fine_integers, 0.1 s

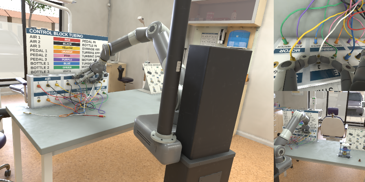R 786 220 981, 36 31 -88, -37 91 17, 5, tips 0 -18 158, 30 126 156, 0 11 160, -30 129 153. Base. Camera -573 540 1283, 87 -44 -24, -43 -90 10
78555,21982,98074,-4648,26526,3524,523,0,-1789,15762,3034,12600,15552,0,1064,16036,-3034,12903,15276,0,0,0

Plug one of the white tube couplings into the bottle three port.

79087,22175,98063,-3958,26763,3430,605,0,-1944,15766,3034,12670,15573,0,1209,16038,-3034,12863,15415,9,0,2
